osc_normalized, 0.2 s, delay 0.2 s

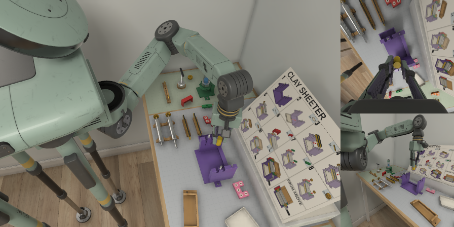R 540 -195 197, 0 -1 -100, 81 -59 1, 19. Base. Camera 207 -512 877, 26 56 -79, 90 -43 -1

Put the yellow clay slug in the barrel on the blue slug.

[0.145, 0.294, 0.019, 0.000, 0.000, 0.000, 0.72, 0.000, 0.000, 0.000]
